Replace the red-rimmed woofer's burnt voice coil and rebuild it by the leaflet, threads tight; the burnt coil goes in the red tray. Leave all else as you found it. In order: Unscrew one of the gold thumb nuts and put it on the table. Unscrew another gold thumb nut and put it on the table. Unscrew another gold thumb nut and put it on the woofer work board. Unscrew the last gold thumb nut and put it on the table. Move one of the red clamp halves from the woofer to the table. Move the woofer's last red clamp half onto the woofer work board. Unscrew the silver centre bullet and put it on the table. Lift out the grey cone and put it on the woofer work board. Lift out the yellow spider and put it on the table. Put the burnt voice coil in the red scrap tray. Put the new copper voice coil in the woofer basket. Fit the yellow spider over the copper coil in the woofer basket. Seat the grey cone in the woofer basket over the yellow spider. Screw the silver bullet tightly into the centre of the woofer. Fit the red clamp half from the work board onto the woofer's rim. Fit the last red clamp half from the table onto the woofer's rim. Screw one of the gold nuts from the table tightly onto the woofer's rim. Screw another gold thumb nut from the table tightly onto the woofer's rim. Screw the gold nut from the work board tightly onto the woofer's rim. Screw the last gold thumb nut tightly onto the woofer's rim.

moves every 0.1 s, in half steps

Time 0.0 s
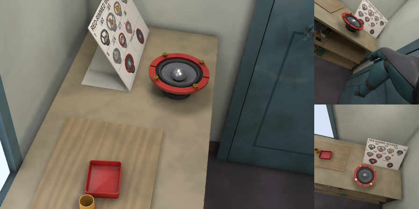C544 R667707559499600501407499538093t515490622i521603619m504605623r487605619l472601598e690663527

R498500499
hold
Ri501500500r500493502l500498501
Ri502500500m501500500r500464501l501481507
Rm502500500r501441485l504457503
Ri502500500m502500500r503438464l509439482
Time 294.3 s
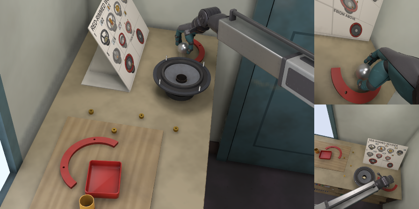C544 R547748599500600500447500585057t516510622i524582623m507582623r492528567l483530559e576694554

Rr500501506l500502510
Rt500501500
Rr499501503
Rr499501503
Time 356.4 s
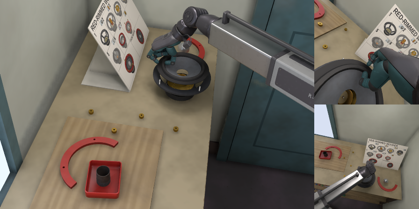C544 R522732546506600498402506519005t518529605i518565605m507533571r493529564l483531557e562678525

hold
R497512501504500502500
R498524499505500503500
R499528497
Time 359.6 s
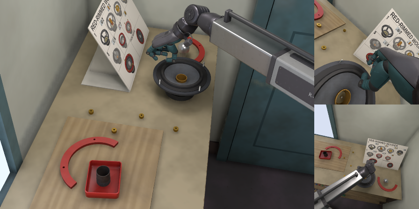C544 R522729546505600501402504519013t518525604i517570605m507536587r492531578l482532570e563674524

R498470499
R497486501
hold
hold
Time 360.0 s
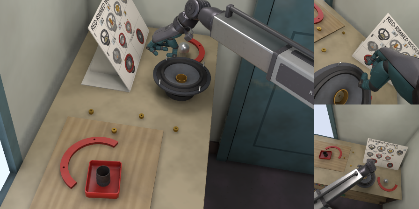C544 R522723546505600501402504519013t518525604i517570605m507536587r492531578l482532570e563671524

hold
Rt500500501i500501502m499501501
R500500500t500495507i499509509m499506511
Rt501484515i502521514m498524528
Rt499472517i505529512m498545534
Rt499471511i506524505m501554525
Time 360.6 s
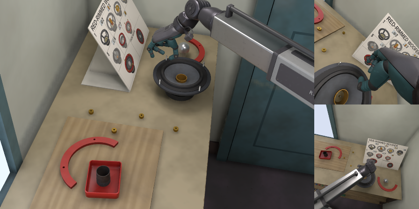C544 R522723546505600501402505519035t518516614i517584617m505548606r492531578l482532570e563671524

Rt497479504i505511501m502546511
Ri503505499m502529501
hold
Rt499499500
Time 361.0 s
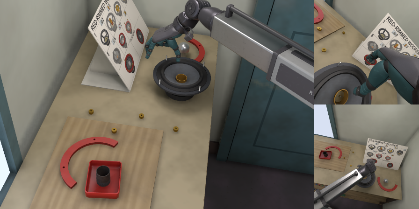C544 R522723546505600501402505519093t516491622i523602620m506602623r492531578l482532570e563671524

R503502512500506500500t499504500i500496501m500496500
R511502537500516500500t500508500i500493502m500491500
R521502561502526501500t500511500i500490503m500488500
R531502584501538503500t500511500m500488500
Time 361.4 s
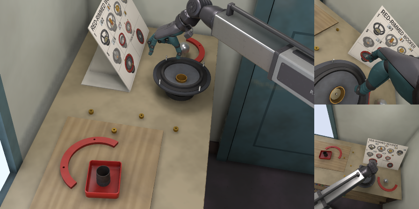C544 R524723552505600500404504527087t515496622i524598621m506598623r492531578l482532570e565671528

R537502598501544503500t500511500i500493502m500489500
R543502603501546503500t500509500i500494501m500495500
R547504605501548503500t500503500m500496500
R552504605504548502500i500495500m500498500
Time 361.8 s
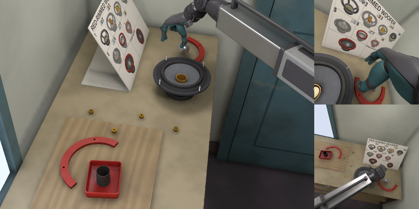C544 R533724573502600499418503556065t515508622i524589623m506587623r492531578l482532570e570672541

R553506601504548502500t500501500
R553512592504544502500
R544526575504534502500t500502500i500498500m500498500
R528546547502522501500t500507500i500496501m500495500r500499497l501500498
